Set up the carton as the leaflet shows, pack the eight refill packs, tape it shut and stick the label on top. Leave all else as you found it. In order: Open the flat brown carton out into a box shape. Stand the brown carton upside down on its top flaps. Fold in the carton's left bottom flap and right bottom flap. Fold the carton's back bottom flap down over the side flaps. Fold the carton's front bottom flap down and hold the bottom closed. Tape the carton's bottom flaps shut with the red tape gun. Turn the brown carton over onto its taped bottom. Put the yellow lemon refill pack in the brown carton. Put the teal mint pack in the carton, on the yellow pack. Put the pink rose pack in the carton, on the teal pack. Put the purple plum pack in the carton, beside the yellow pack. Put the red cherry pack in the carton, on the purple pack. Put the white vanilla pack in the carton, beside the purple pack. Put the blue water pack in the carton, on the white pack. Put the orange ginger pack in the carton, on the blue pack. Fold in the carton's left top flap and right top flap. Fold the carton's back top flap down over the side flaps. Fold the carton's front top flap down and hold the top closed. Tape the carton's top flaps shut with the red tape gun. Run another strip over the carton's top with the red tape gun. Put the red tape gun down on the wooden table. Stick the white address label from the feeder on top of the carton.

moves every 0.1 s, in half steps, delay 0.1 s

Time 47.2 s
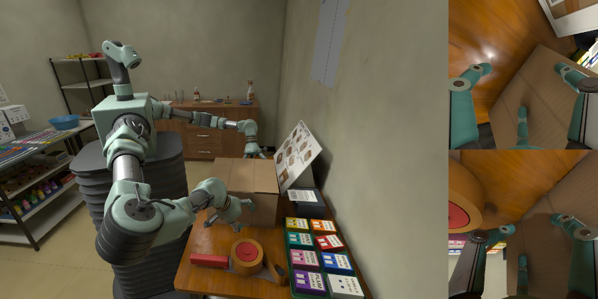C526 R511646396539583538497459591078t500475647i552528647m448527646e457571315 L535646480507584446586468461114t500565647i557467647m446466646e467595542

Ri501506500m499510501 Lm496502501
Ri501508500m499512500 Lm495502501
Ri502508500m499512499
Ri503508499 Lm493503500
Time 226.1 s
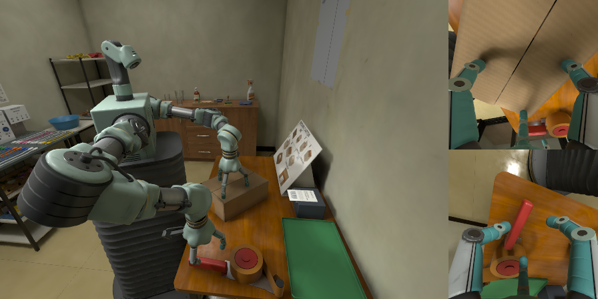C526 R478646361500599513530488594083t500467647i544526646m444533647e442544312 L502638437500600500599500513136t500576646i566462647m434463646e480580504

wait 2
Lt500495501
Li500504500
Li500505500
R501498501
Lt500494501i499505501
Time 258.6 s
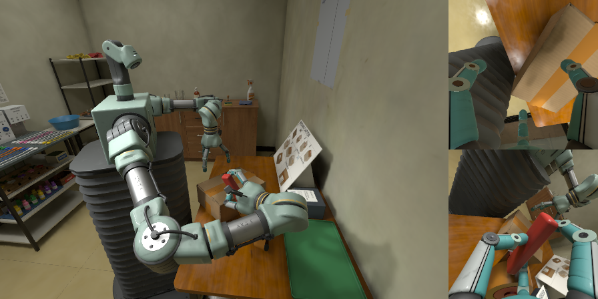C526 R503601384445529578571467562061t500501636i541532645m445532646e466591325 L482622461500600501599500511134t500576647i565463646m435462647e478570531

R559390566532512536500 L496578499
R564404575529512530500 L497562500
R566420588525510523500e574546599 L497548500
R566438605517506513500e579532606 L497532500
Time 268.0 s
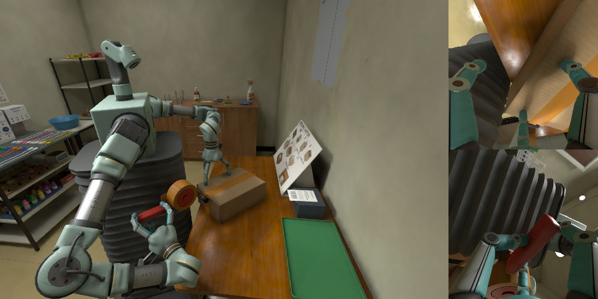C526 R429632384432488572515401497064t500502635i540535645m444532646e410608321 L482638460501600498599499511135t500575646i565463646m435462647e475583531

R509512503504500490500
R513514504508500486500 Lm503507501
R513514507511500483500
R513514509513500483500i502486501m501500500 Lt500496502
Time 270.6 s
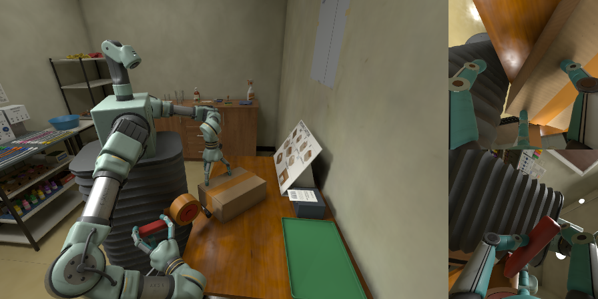C526 R431639373430489571515401500064t500503634i538538646m446533647e420602317 L483638460502600498599498513134t500575647i565463646m434463646e475583531

R500486415496500502500e564422475 L490496502
R499488431e559438484 L490486502m507498502
R497490453500500500500 L492476503
R496492475 L494472503
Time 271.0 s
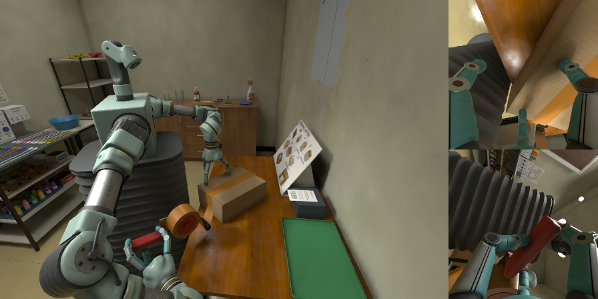C526 R432638360430490571517402503064t500503634i538538646m446533647e429589312 L482637460501600499599500512130t500572648i565463646m439461648e476583531

R495494490501498499500 L497474503t500503499m497501499
Lt500505499m494501499
Lt500505499
Lm497500499
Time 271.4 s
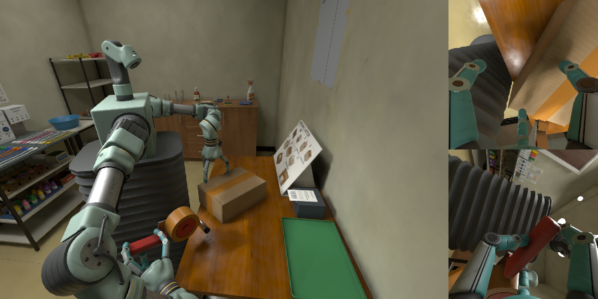C526 R431638357430489571518402503064t500503634i538538646m446533647e432586312 L482634460500600500599500511132t500574647i565463646m437462647e476580530

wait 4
R496496504
hold
hold
hold
R526494508500502497500 L497486506t500496500i497502500m502502500
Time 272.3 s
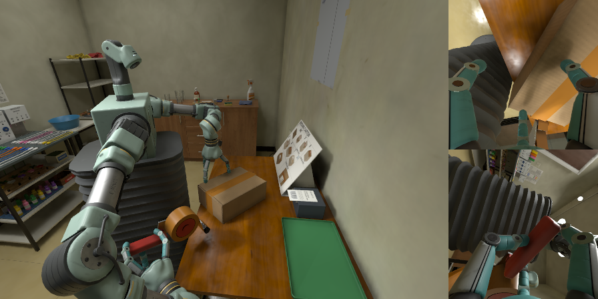C526 R431638357430489571518402503064t500503634i538538646m446533647e432586312 L482634460500600500599500511134t500575647i565463646m435462647e476579530

R556492511497502500500 L495474514t500488500i490506500m509506500
R595488515493504502500e552522515 L490462540t500488500i489506500m510506500
R620488518492504503500 L484458567500502500500t500491500i489506500m510506500
R625486518490506502500 L479464590t500495500i489506500m510506500
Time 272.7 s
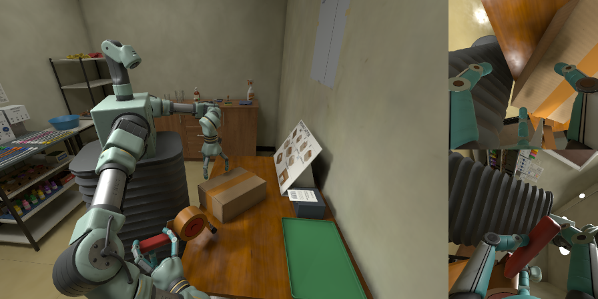C526 R441637359431490572520402506064t500503634i538538646m446533647e435588313 L482630463500600500599500511113t500564647i555468646m444467647e476577532

R617488518492506500500 L477470601t500497500i489506500m510506500
R605488516493504502500 L476476606500502500500t500495500i489506500m510506500
R591490514493504502500 L475480600t500493500i489506500m510506500
R581490513494502500500 L478482591t500491500i490506500m510506500
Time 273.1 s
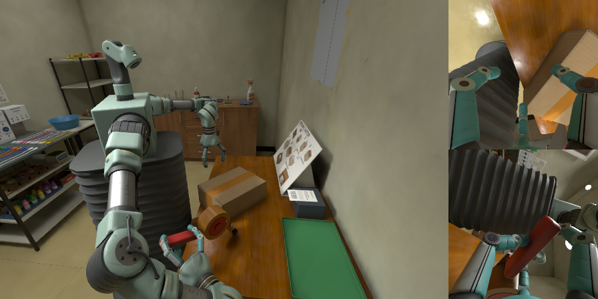C526 R459636361433492574523403511064t500503634i538538646m445533647e445593317 L479626479500600500599500510090t500558647i543475646m455474647e471573546

R571492511496502499500 L480484583t500491500i490506500m510506500
R567492510496502499500 L482484579500502500500t500491500i491506500m510506500
R565492509491502495500e570478524 L481484588t500489500i496503500m505503500
R567496507483500487500e557482520 L475480616t500488500i496502500m505503500
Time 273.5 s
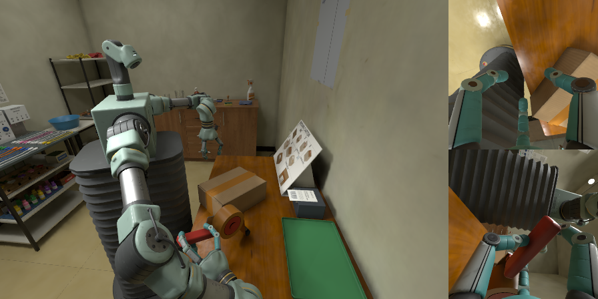C526 R471636363434494575525404514064t500503634i538538646m445533647e457592321 L476624492501600500600499510065t500547647i531482646m467481647e463571559

R558502505475496477500e537482513 L469476643500502500500t500488500m504502500
R538510503468494464500 L465470661t500495499i491505498m509505498
R515518498462494456500 L462470667500504500500t500498500i499501500m502501500
R501524496456500451500 L461470668t500498499
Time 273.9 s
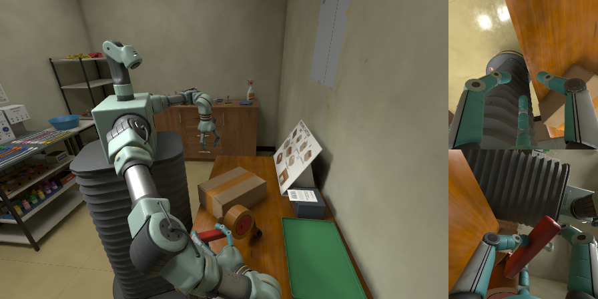C526 R480638363432512573514405528064t500503634i538538646m445533647e464589323 L472620514501600500600500509048t500535647i526485646m473485646e446566576

R497528494453510448500 L461470668t500498500i503498501
R496530496450518448500 L462470670501502501500t500498500
R496532496449526450500i503486500m499497500 L464470663
R494534497446530452500i501485499m498494500 L467474650500502500500
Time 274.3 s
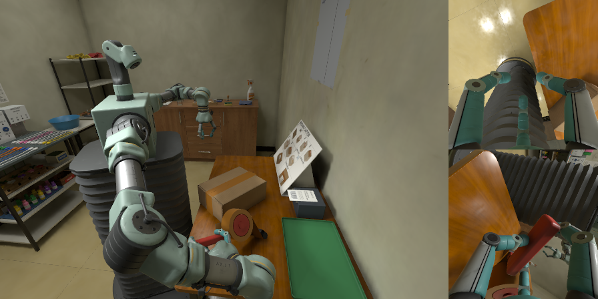C526 R480645362445551566490418556064t500503634i539535646m446535647e455574315 L466615544500600500600500507049t500533647i528484646m472484647e414560592

R493534496445534457500i499484498m497490499 L471478623
R490534496441534461500i497483498m496487499 L481486586
R487534496439536465500i494481499m497486500 L488490551
R487532496439536471500i492480499m498486501 L494494524
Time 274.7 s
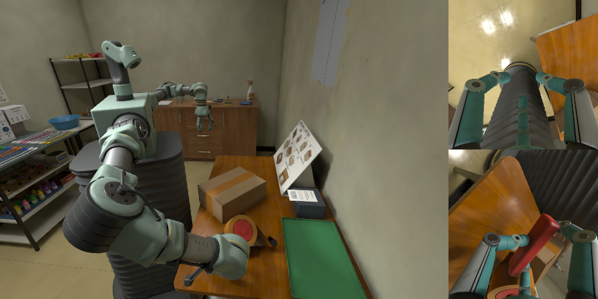C526 R480651361470580552486442580064t500503634i540533646m447537646e449556312 L462613560500600499600500506049t500533647i528484646m472484647e401559594

R487530496443536477500
R487530499443536482500e502486504
R489530503444536487500
R490530505445538492500
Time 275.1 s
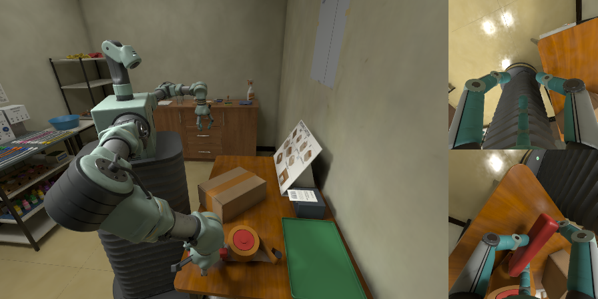C526 R478657360489595528496472596063t500503634i540532646m447537646e448549313 L462612561500600500600500506049t500533647i528484646m472484647e400559594

R492528503450540495500
R494524503462538497500
R496516502476534499500
R497508500487526502500
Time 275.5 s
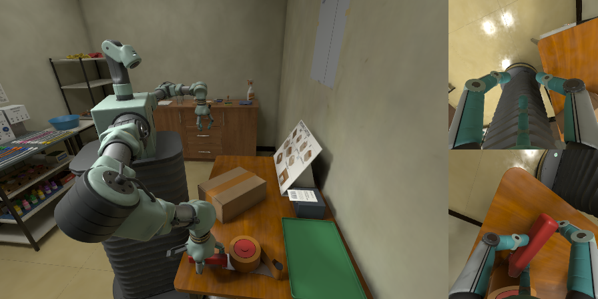C526 R478661360497600508511493599063t500503635i540532646m446537646e450554313 L462612561500600500600500506049t500533647i528484646m472484647e400559594

R497504497
hold
hold
hold
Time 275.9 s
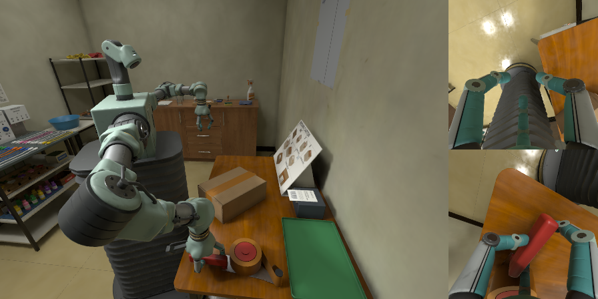C526 R477661361497600505519496598063t500503635i540532646m446537646e450557313 L462612561500600500600500506049t500533647i528484646m472484647e400559594

hold
hold
hold
L500496494
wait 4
Rt500497497i502501500m493504500
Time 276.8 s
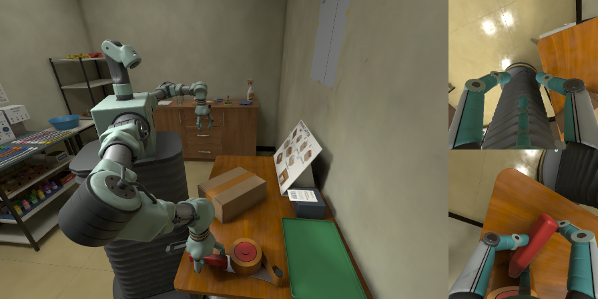C526 R477661361497600505519496598063t500503635i540532646m446537646e450557313 L462612561500600500600500506049t500533647i528484646m472484647e400559594

Rt500491498i505501500m493503500 L499498499
Rt500490498i507500500m492502499
Rt500490499i507499500m492501499
Rt500485504i501499500m494499500
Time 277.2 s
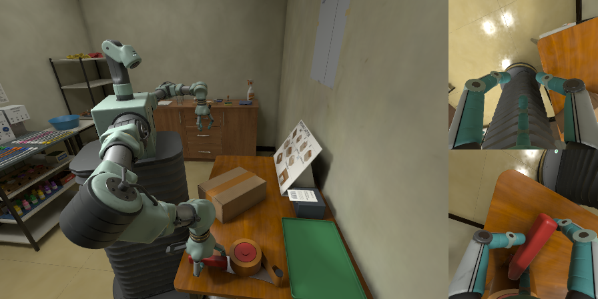C526 R477662360496600504520497598074t500494632i545533646m439540645e450557313 L462612561500600500600500506049t500533647i528484646m472484647e400559594

Rt500482506i497500500m498498501
Rt500486506i496500500m504495502
Rm510494502
Rm511496501
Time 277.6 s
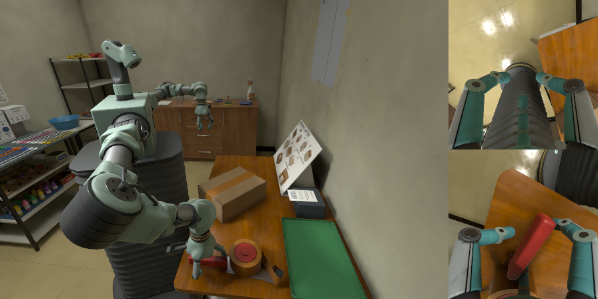C526 R477662360496600504520497598086t500476638i544532646m437538646e450558313 L462612561500600500600500506049t500533647i528484646m472484647e400559594

Ri499500500m511499500
Rm508502499
Rm501504499
Rt500498502i500499500m494502500
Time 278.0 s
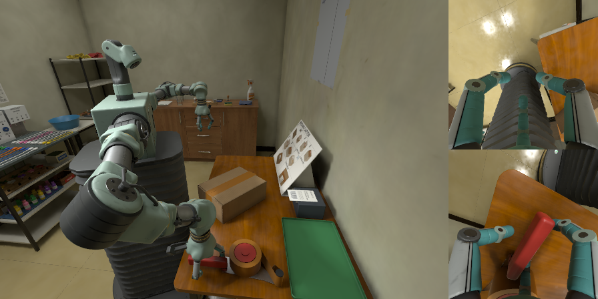C526 R477662360496600504521497598079t500474639i543532646m449537646e450558313 L462612561500600500600500506049t500533647i528484646m472484647e400559594

Rt500493505i502497500m491499500
Rt500491506i503496500m492497500
Rt500492505
R499498499i502498500m497498500
